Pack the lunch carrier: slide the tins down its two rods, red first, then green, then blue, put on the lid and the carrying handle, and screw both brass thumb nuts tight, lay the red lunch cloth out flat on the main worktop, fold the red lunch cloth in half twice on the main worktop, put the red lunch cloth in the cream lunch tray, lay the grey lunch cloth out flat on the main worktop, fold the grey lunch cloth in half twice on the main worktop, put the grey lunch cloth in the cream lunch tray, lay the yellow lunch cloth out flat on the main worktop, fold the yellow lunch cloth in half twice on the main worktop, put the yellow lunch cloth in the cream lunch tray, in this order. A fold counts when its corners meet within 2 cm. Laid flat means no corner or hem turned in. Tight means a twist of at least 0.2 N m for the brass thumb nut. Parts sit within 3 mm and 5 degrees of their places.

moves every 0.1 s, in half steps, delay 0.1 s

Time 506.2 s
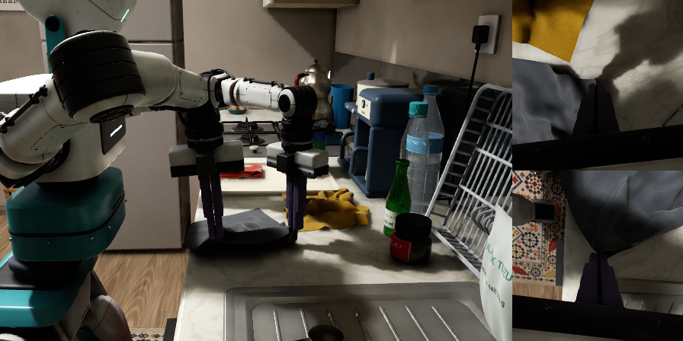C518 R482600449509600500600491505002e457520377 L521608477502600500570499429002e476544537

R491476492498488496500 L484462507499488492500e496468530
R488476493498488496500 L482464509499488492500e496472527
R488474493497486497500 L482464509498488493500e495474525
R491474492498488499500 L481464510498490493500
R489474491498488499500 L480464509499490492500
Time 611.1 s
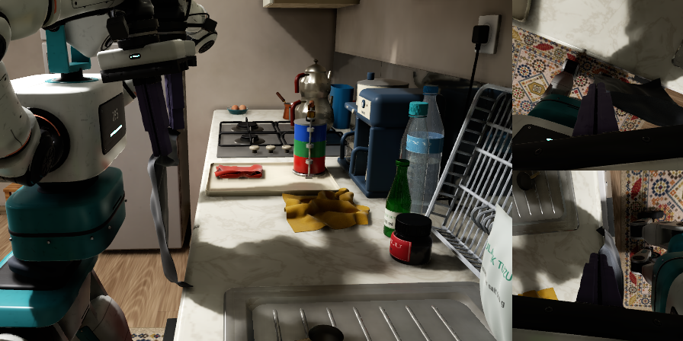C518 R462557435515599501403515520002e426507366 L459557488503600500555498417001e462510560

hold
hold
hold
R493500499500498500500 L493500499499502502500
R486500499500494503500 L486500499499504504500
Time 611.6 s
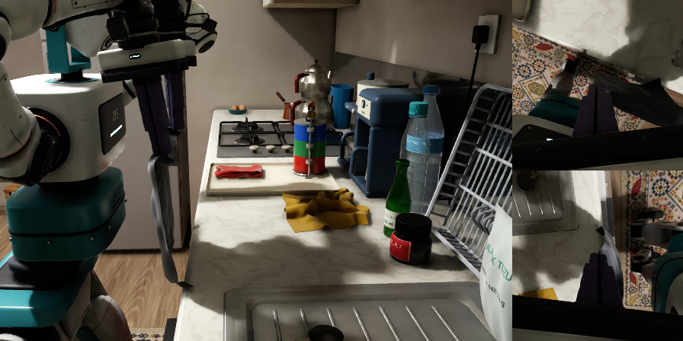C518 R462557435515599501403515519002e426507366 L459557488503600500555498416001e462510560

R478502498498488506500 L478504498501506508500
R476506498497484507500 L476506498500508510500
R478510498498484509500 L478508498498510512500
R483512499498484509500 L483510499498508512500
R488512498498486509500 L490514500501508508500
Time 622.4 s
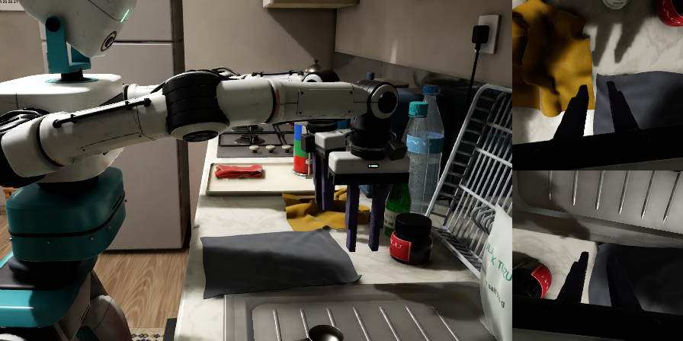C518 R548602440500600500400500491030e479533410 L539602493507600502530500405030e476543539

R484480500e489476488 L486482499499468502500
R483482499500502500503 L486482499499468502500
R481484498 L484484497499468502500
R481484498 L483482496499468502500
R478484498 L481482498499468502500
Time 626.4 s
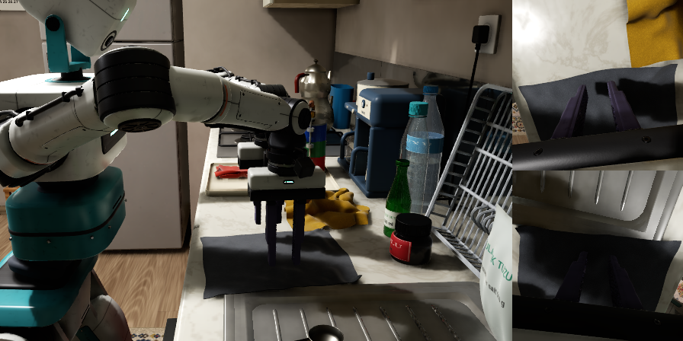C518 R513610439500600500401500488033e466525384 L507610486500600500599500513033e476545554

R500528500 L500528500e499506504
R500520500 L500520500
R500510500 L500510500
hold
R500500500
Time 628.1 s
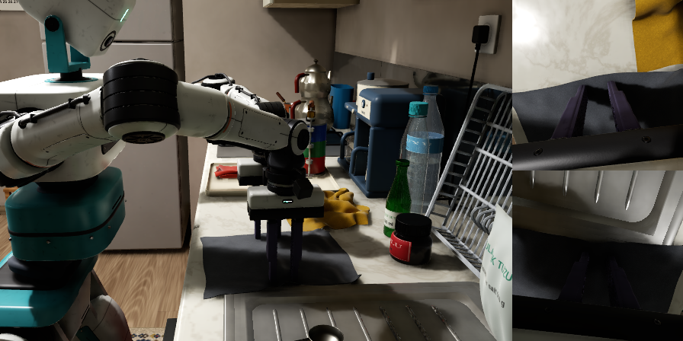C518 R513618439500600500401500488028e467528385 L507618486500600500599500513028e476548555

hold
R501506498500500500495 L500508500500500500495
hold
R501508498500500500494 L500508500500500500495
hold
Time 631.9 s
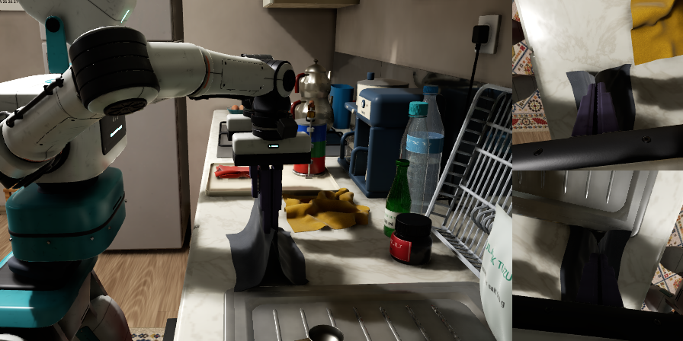C518 R506594441500600500401500488002e460519382 L501594488500600499599500512002e474536558

R472474509502502501500 L475474508502502501500
R470476509e484480497 L471476507
R467478506e484480497 L470478509
R465480508499502502500e485486496 L468480510500502500500
R464484509 L467484509
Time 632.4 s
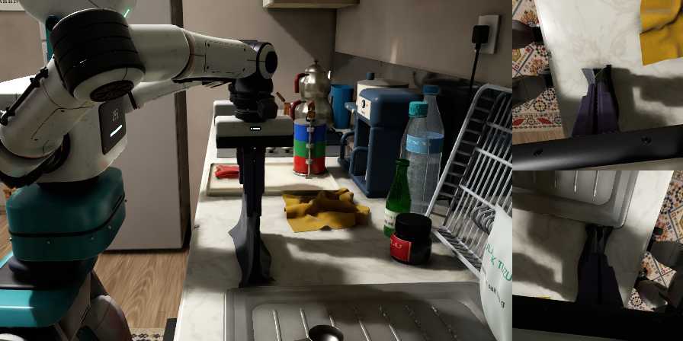C518 R498587443500600501401500489002e456514381 L494587490500600500599500511002e472532561

R465486508500502500500 L467486509
R465490508 L468488508499502502500
R465492508 L468492508
R464494509499502502500 L467494509502502501500
R464494509 L467494509
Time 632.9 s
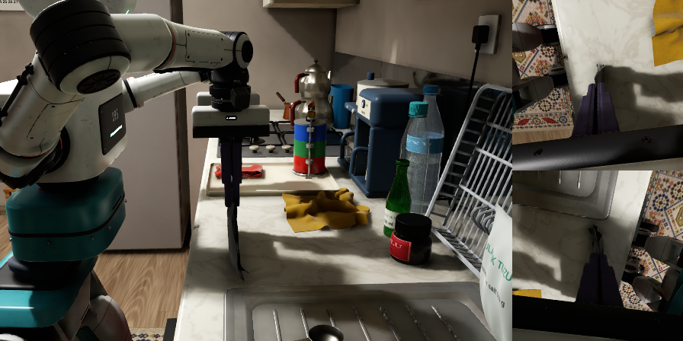C518 R489583445500600500400500490002e453512379 L484583492500600499600500509002e470530565

R464494509 L465496508e493488512
R462496508 L464496509500502500500
R462496508502502501500 L464496509
R462496508 L462496508
R461498507 L464498507500502503500
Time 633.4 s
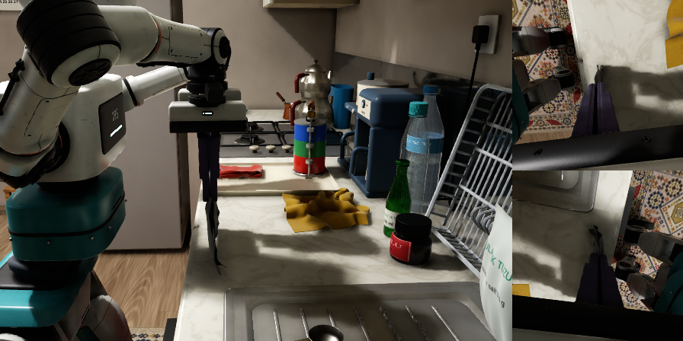C518 R479582448500600500400500492002e450510378 L475582495500600500600500508002e469528569

R462498505500502500500 L465498505
R461500504 L462500505
R458502504 L461502504500502500500
R458502504 L458502504
R456504503 L458504504
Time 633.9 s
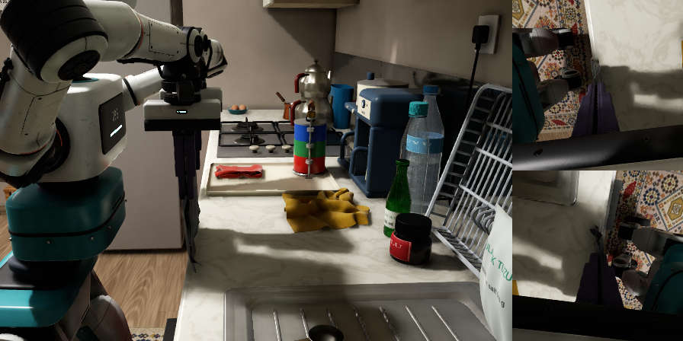C518 R468582449500600500400500493002e447508377 L465582497500600500600500507002e467527571

R456506503 L461506504
R463508504 L465508502
R475512503 L473512501
R483516502 L483516502e499498502
R489526501 L490526500
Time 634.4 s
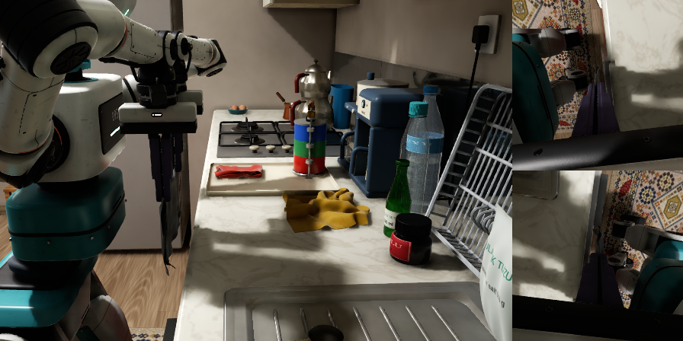C518 R457584450500600500400500493002e445507376 L455584497500600500600500507002e467526571

R493534499500502500500e505500504 L493534499
R496534499500502500500 L496534499
R498526499 L497526500
R500514500 L499514502
L500504500
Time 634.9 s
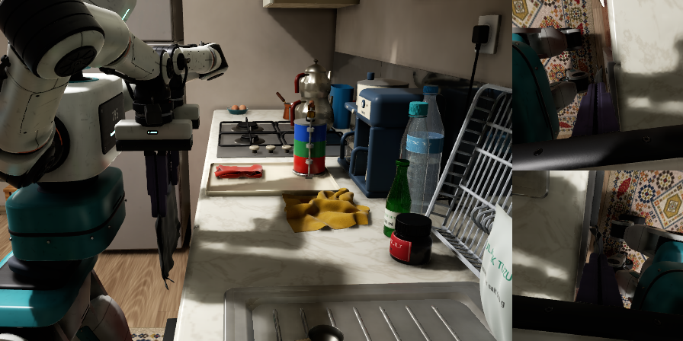C518 R456591450500600500400500494002e446508377 L453592497499600500600501506002e468529571

hold
hold
hold
hold
hold
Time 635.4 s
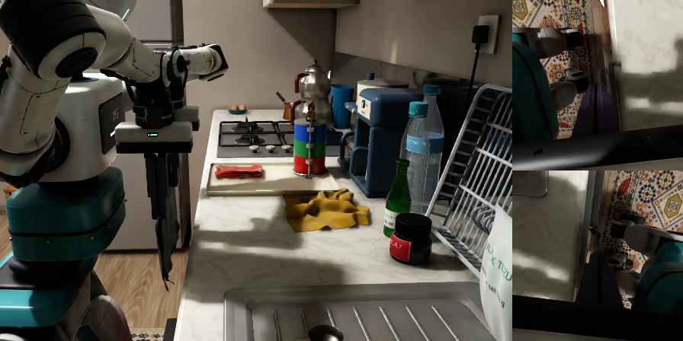C518 R455592450500600500400500494002e446508377 L453592497500600500600500506002e468529571

hold
hold
hold
hold
hold
hold
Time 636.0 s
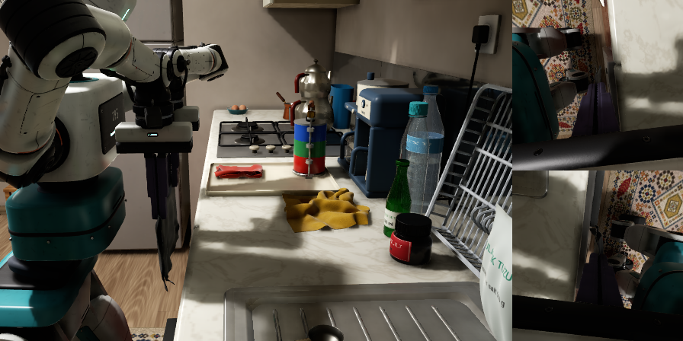C518 R455592450500600500400500494002e446508377 L453592497500600500600500506002e468529571

hold
R507500501 L507500501
R516500500 L516500500
R524502502 L523500500
R529500503499500502500 L529500503500502500500
R530500501 L532500502
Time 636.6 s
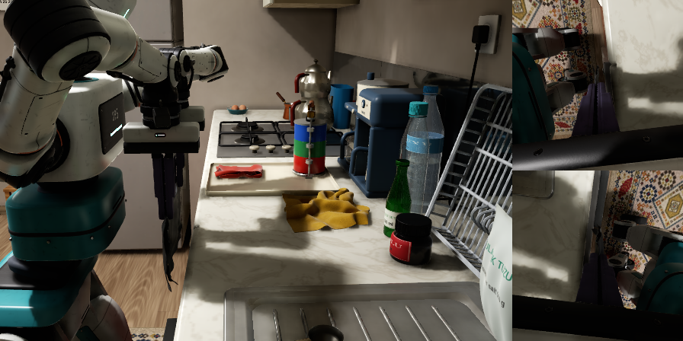C518 R459592451500600500400500494002e448508378 L456592497499600500600501506002e468530572

R532500502 L532500502500500500500
R532500502 L530500501
R529502503500500500500 L528500500502500501500
R529506503500500503500 L527504501500500503500
R529508503 L527508501
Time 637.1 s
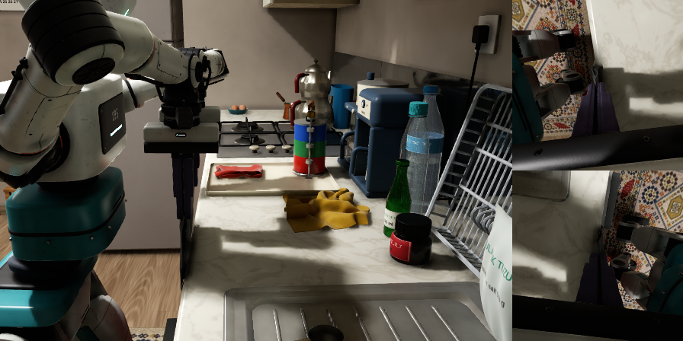C518 R468592451498600500400498494002e451510379 L465592498498600500600502506002e469532573

R527510501500500503500 L529510503499500502500
R527512501 L529512503500500503500
R528516500499502502500 L527516501500500503500
R527518501499502502500 L527518501
R526516503500500503500 L527518501499500502500
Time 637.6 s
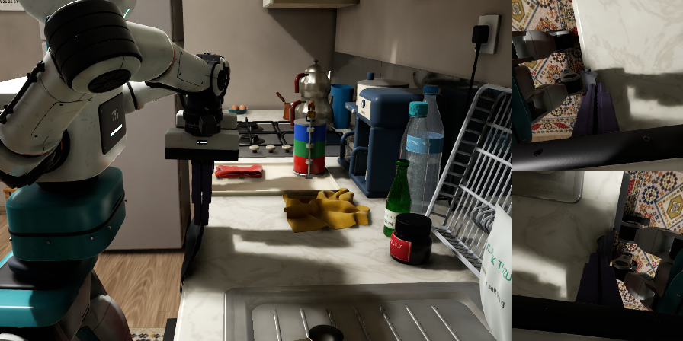C518 R475596452495600499400495494002e455512382 L472596499495600500600505506002e469536573

R527516501 L526516500
R527518501500500503500 L526516500500500503500e503506497
R526516500 L526516500e503506497
R524516502500500503500 L527516501500500503500e504510495
R526516503500500503500 L526516503500500503500e503512500
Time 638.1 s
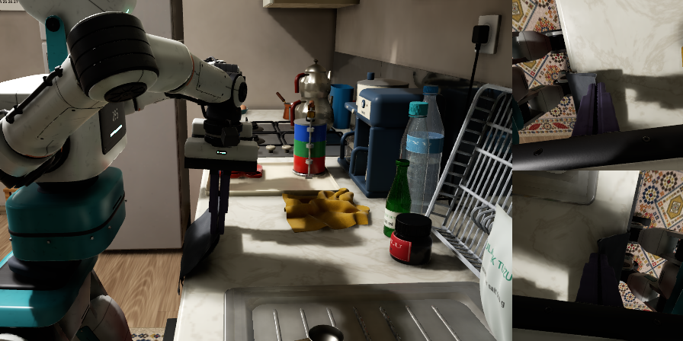C518 R483600452493600499400493494002e460515384 L480600499493600500600507506002e470539573

R527516501 L524516502500500503500e503512500
R526516500500500503500 L526518500499500502500e504512495
R524518502 L526518500500500503500e504512495
R524518502500500503500 L524518502499500504500e504514495
R524518502500500503500 L524516502e504514495
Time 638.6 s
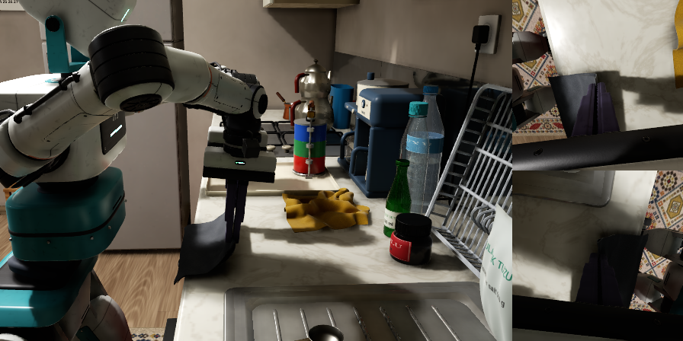C518 R489605453490599500401490494002e464519387 L487605499489599500599511506002e471542571

R524516502500500503500 L524516502499500502500e505510491
R527516501499500502500 L526516500500500503500e503508493
R527516501499500502500 L527516501500500503500
R526516503500500503500 L527516501500500503500
R524514502500500503500 L527516501
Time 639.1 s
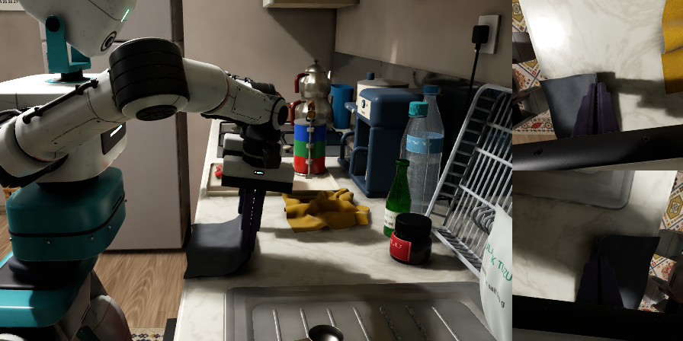C518 R497610453486599499401486494002e468522391 L494610500486599499599514506002e473545569

R526514500 L527514501499500502500
R527514501499500502500 L526514503
R527514501 L526514503500500503500
R527514501500500503500 L527514501
R523510500 L521510499
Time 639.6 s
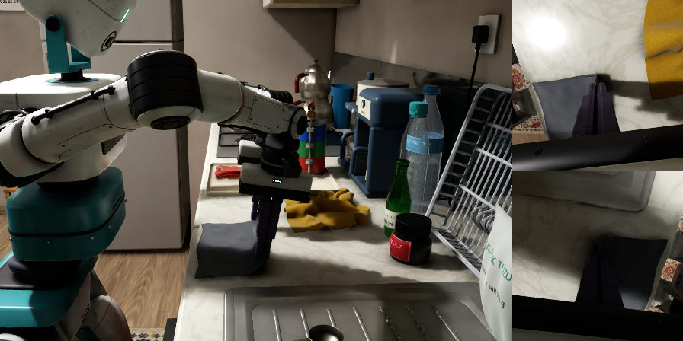C518 R504614453484599499401484494002e472526395 L501614500484599499598516506002e474548566

R514508501 L516506500500500500500
R507502501 L507504501
hold
R500500500
R500500500499500502500
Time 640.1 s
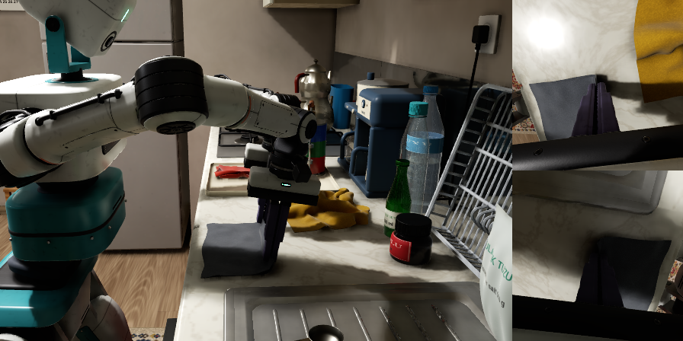C518 R507615453484599499402484494002e474528397 L504615500484599499598516506002e474550564

hold
L500498500499500502500
hold
L500500500
R500500500500500500526 L500502500500500500526
hold
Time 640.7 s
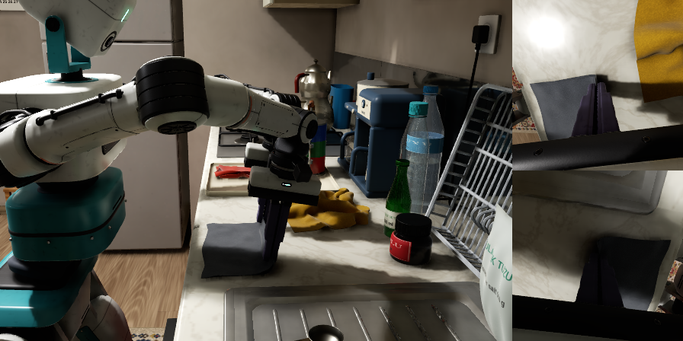C518 R507615453483599498402483494002e474528397 L504615500483599499598517506002e474550564

L500500500
hold
hold
hold
hold
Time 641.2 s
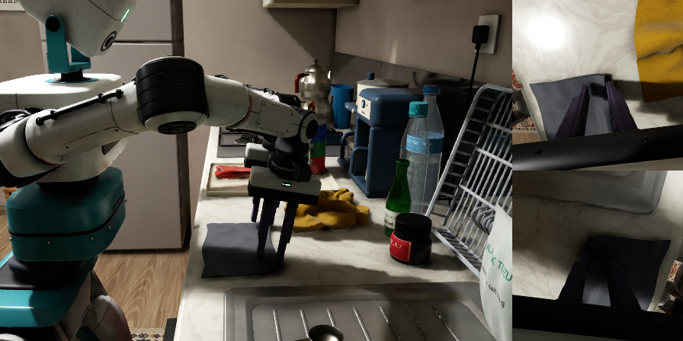C518 R507615453483599498402483494028e474528397 L504615500483599499598517506028e474550564

hold
L502500501
R502502501501500498500 L504500501501500498500
R506502502502500494500 L507500501501500496500
R510502500500500490500 L512502502500500490500
R514502501500500487500e494486498 L514502501500500487500
R514502501502502488500 L514502501500500487500
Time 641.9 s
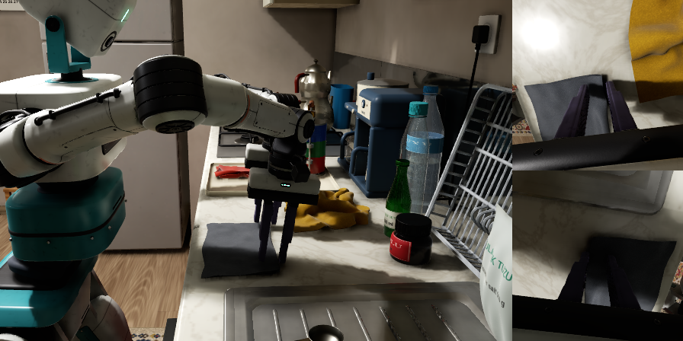C518 R508615454488599499401488494028e473527397 L506615500488599499599512506028e474549565

R516502500502502488500 L514504501500500490500
R514504501502500488500 L514506501500500490500
R514506501500500490500 L514506501500500490500
R513504500501500493500 L512504502501500493500
R508504499499500494500 L508504499501500496500
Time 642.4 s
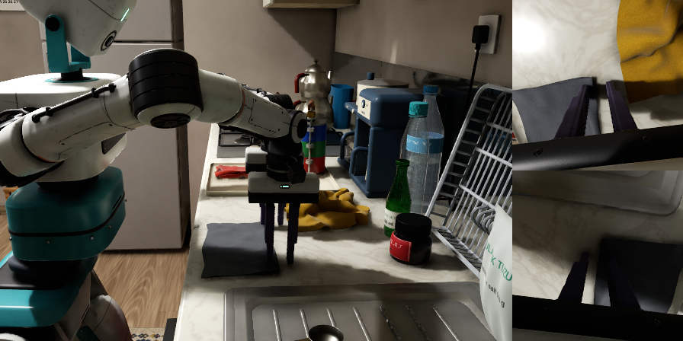C518 R512616454498600500400498494028e472525396 L510616501498600500600502506028e474549566

R503502500500500497500 L506502499
hold
hold
hold
R501490498500498500500 L499490502
R500478500 L497478500500498500500e496482505
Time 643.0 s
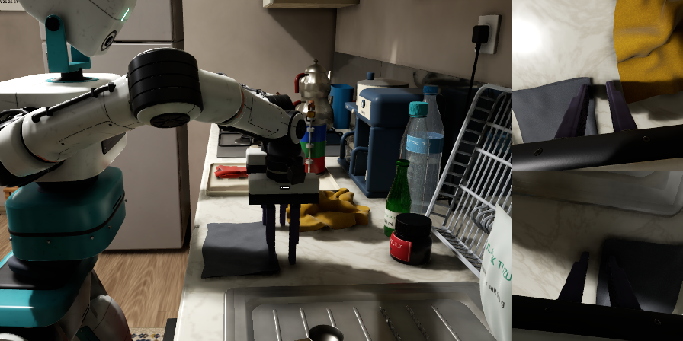C518 R513617454500600500400500494028e472525395 L511617501499600500600501506028e474549566

R499466502500496500500 L494468501498496499500
R497460500500494500500 L492462501500494497500
R496460499499490502500 L488460498501490498500
R494464498499488502503 L486464499500488500503
R490468497500486503500 L482468500500486500500
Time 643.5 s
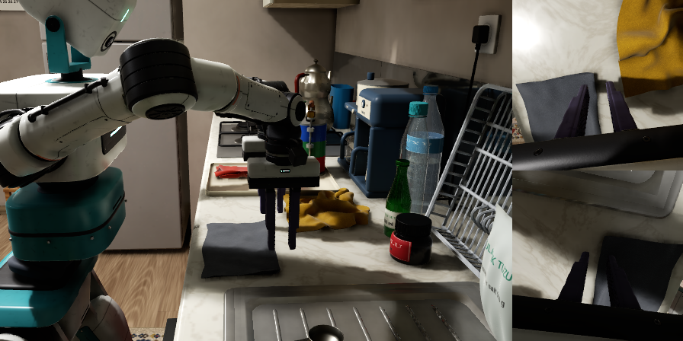C518 R513608454500600500401500489028e470522395 L509608501501600500599499511028e473544567

R484468497500484503504 L477468502500484500504
R481470498502484501500 L470470502500484497500
R478472495502486501500 L466472501500484497505
R475474495499486502500 L462474500500486500500
R471476494499484502503 L459476500500486500500e491478511
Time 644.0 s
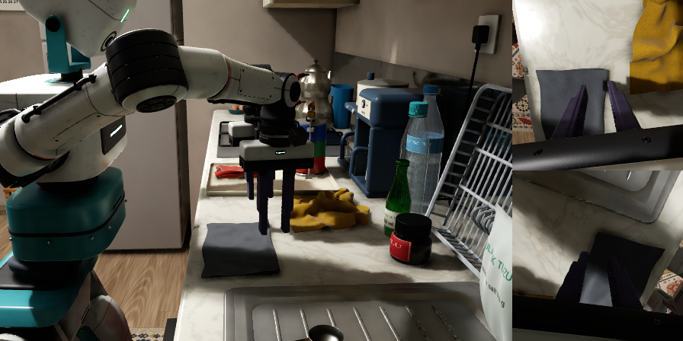C518 R508599453499600501403499475032e467519392 L502599501503600500597497525033e471539570

R468480495500484503500 L455478502500484500500
R465482495500486503500 L452482499500484500500
R471486497500488503500 L459488500500488500500
R478492498499492502500 L469492500500492500503
R488496498499496502500 L484496500
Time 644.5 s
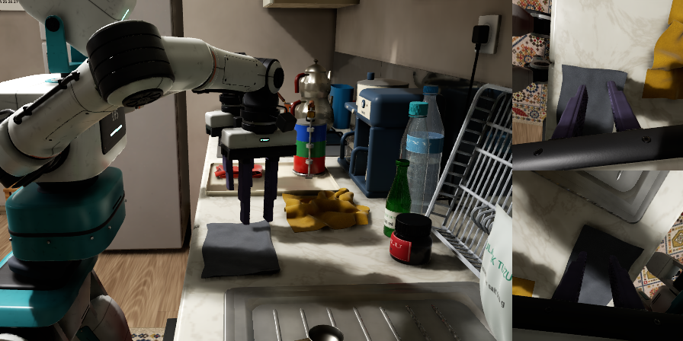C518 R500594452497600500408497462035e464517388 L490594501504600500592496538033e469534574

hold
L500500500
hold
hold
hold
R503502503500494500500 L498500496500494500500
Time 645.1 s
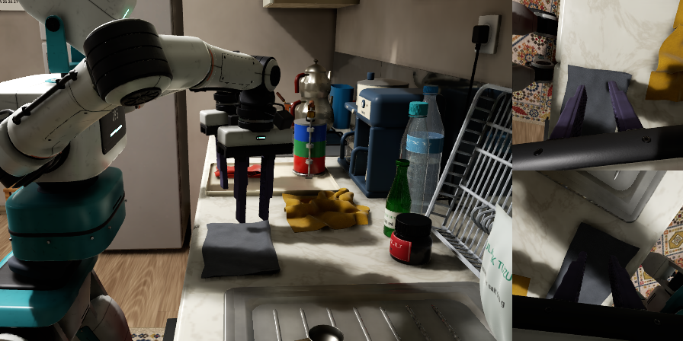C518 R498593452496600500408496460035e463517387 L488594501504600500592497540036e469534574

R505502507502486501500 L496500492500486500500
R508500512502478501500 L493502487498480499500
R510500516502474501500 L491502482498474499500
R510504516502472501500 L491502482498472499500
R509506515503472503503e510502513 L492504481498472499500
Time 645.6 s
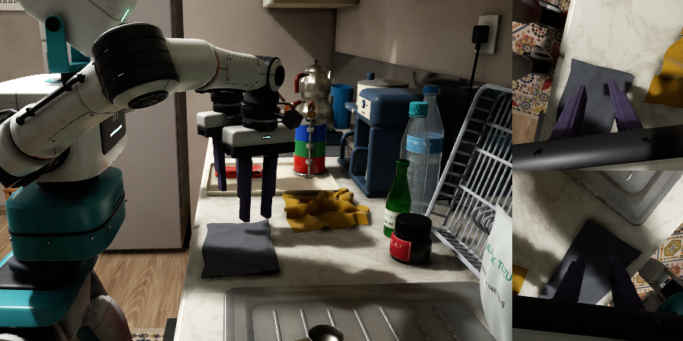C518 R500594454495600500415496447035e465518390 L486594498504600500585496553036e469533572

R507504516503472503500e509502515 L492506478498472499500
R506504518502472501500 L492506478497472500500e503492484
R506508518502472501500 L492506481497472500500e501490486
R506508518503472500500 L491506480498472499503
R505508517502472501500 L492508478498472499500
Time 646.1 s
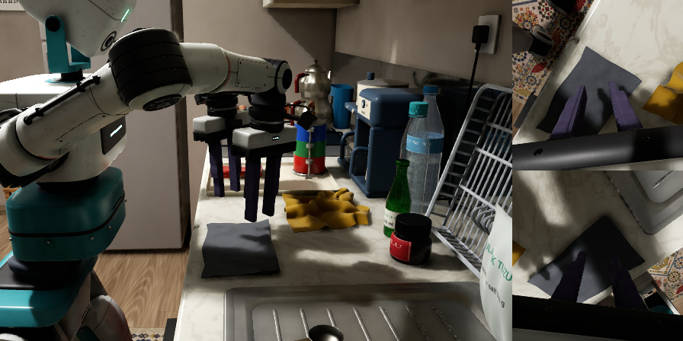C518 R502595459493600500433495426038e469520394 L484595493505600500568497574036e470531567

R505508517502472501500 L493508477498472499500
R503510518503472503500 L494510479498472499500
R502512517503472503500 L492510478498472499500
R502512517502472501500 L493510477497472500500
R503512518502472501500 L493512477497472500500
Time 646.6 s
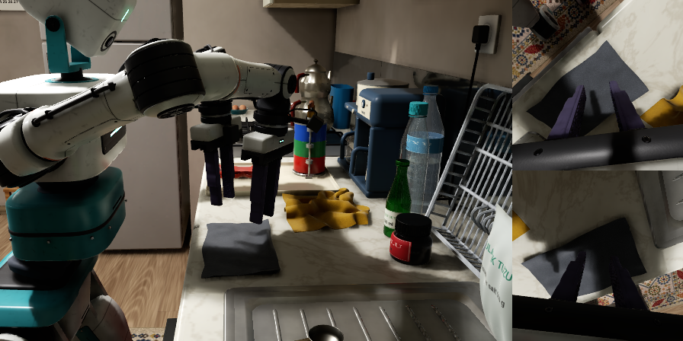C518 R503598463491600500455496411038e472523398 L482598487506600500545497589039e471530562

R502512520502472501500 L493512477498472499500
R500512518503472503500 L493512477498472499500
R500514518504472501500 L495514475498472499500
R499518520503474500500 L494520472498474499500
R497526523503474500500 L494524469497474500500e502498468
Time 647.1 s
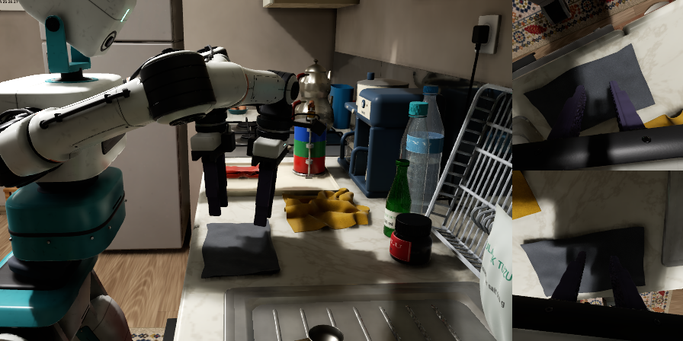C518 R504601468489599500481498402038e475526403 L480601480507600501519498598039e473530555

R495530525503474500500 L492528468497474500500e502500468
R494532521503474500500 L494532472497474500500
R495534516503476500500 L495536478497476500500
R497538510503482500500 L497538487498482499500
R497538503 L499536494498492499500
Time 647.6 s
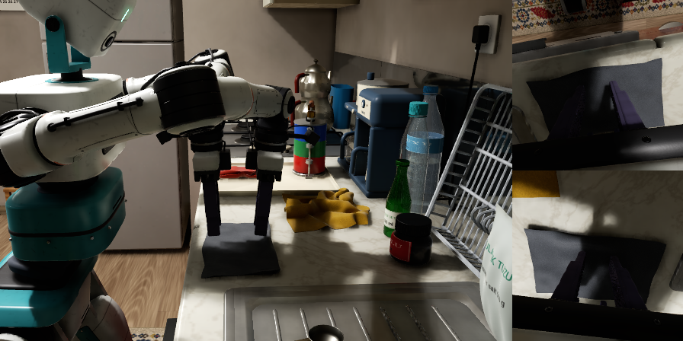C518 R502609474490599499505500400038e478531407 L479609473506600501495500600039e474532547

R500530500500496500500 L500532500
R500522500 L502522501
R500512500 L500512500500498500500
hold
R500500500 L500500500500500500500
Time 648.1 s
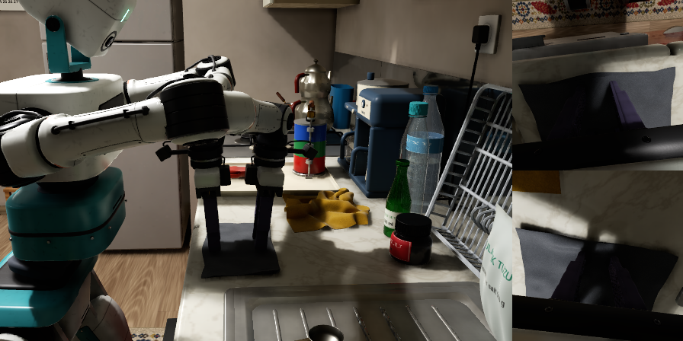C518 R502617475489599499510500401038e479535407 L479617472507600500490500600039e475536546

hold
hold
R500502500 L500504500
R500504500 L500506500
R500506500 L500508500
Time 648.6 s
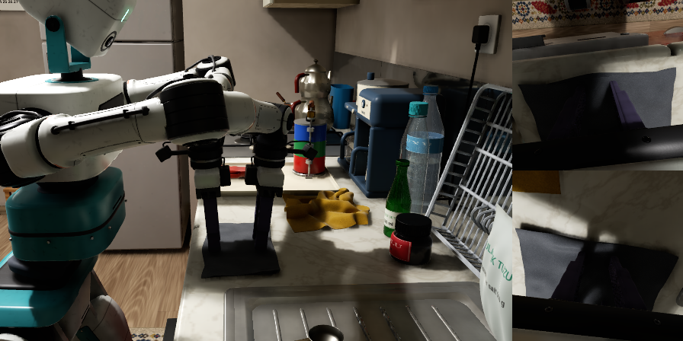C518 R502617475490599499510500401038e479535407 L479617472507600500490500600039e475536546

L500508500
R500502500 L500510500
R500504500500500500496 L500510500500500500495
R500506500
hold
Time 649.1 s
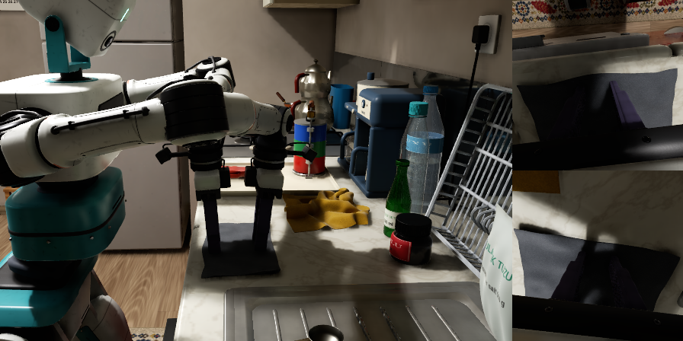C518 R502618475490599499510500401038e479535407 L479618472507600500490500600039e475536546

R500506500
L500508500
hold
R500506500500500500495 L502508501500500500495
hold
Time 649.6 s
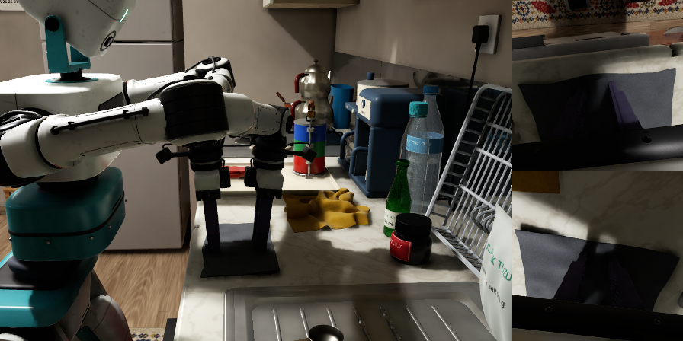C518 R502618475490599499510500401030e479535408 L479618472507600500490500600030e475536545

R500506497502500501495 L502510501500500500495
hold
R500506500499500502495 L500508500500500500494
hold
R500508500500500500494 L500508503500500500496
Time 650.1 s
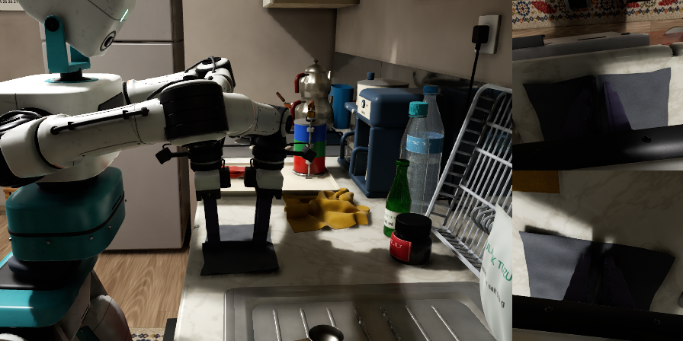C518 R502618475490600499510500401021e479535407 L479618472507600500490501600020e475536546

hold
L500510500
hold
hold
R500506497500500503494 L500510500502500501493
hold
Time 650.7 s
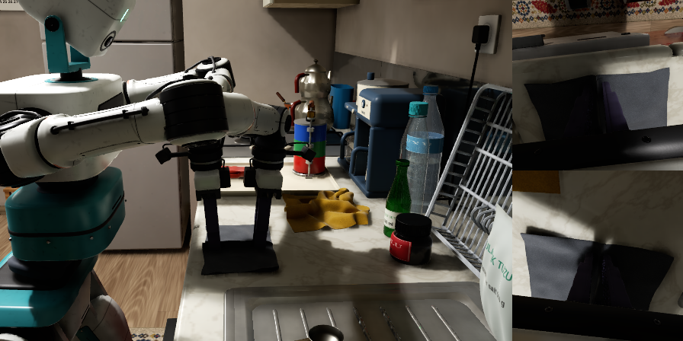C518 R502618475491600499510500401009e479535407 L479618472507600500490501600009e475536546

R500506500
hold
R500506500500500500495 L502510501500500500495
hold
hold
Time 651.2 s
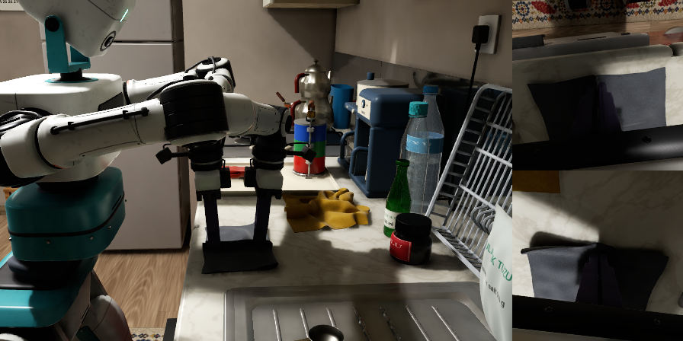C518 R502618475490600500510501401002e479535407 L479618472507600500490500600005e475536545

hold
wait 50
R501498498 L499502502
R501488498 L499492502
R500476500499502502500 L500478500500502500500
R500466500 L500466500
